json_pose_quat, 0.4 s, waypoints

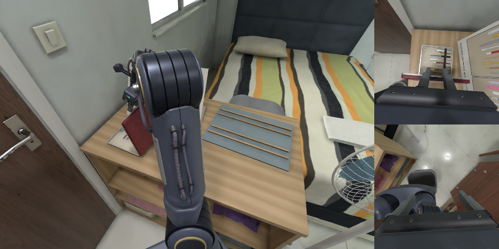R 240 -260 322, 0 0 -100, 0 -100 0, 110. L 17 681 214, -31 32 -90, 73 68 -1, 30. Base. Head 67 44. Camera 2 76 660, 28 66 -70, 92 -39 0
{"right": {"position": [0.240, -0.260, 0.322], "rotation": [0.000, -1.000, 0.000, 0.001], "gripper": 0.110}, "left": {"position": [0.017, 0.681, 0.214], "rotation": [0.210, -0.390, -0.892, -0.088], "gripper": 0.030}, "base": [0.000, 0.000, 0.000], "head": [1.174, 0.773]}

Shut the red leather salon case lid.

{"right": {"position": [0.240, -0.259, 0.322]}, "left": {"position": [-0.017, 0.718, 0.194], "rotation": [0.176, -0.391, -0.900, -0.077], "gripper": 0.000}}
